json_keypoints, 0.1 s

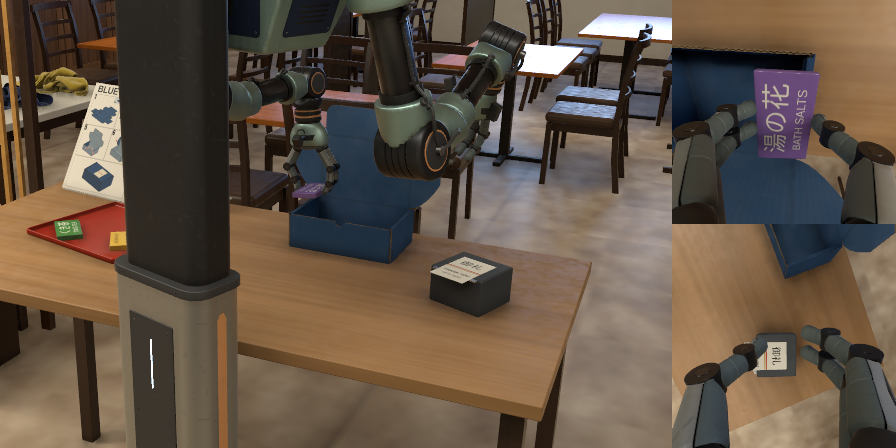R 447 -183 287, 9 35 -93, 100 -4 8, 33, tips 0 -26 146, 12 25 147, -12 25 147. L 484 210 131, 0 -10 -99, -28 96 -10, 53, tips 0 36 145, 12 -35 147, -12 -35 146. Base. Camera -994 -1011 715, 74 58 -33, 62 -78 3
{"right": {"points": [436.4, -225.2, 398.8, 420.3, -182.3, 284.7, 473.4, -184.7, 288.8], "thumb": [0.0, -25.7, 145.6], "index": [11.5, 24.8, 146.6], "middle": [-11.5, 24.6, 146.7]}, "left": {"points": [484.2, 223.0, 250.5, 474.1, 245.4, 127.5, 494.4, 175.5, 134.8], "thumb": [0.0, 35.7, 145.3], "index": [11.5, -34.6, 146.6], "middle": [-11.5, -34.7, 146.3]}, "base": [0.0, 0.0, 0.000]}

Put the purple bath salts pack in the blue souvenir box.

{"right": {"points": [436.5, -225.6, 398.6, 420.2, -182.6, 284.6, 473.8, -185.0, 288.7], "thumb": [0.0, -26.0, 145.6], "index": [11.5, 25.1, 147.0], "middle": [-11.5, 25.0, 146.9]}, "left": {"points": [503.1, 180.8, 230.9, 494.9, 196.8, 108.7, 511.2, 140.8, 114.3], "thumb": [0.0, 27.0, 143.4], "index": [11.5, -26.9, 145.6], "middle": [-11.5, -27.9, 145.3]}, "base": [0.0, 0.1, 0.000]}
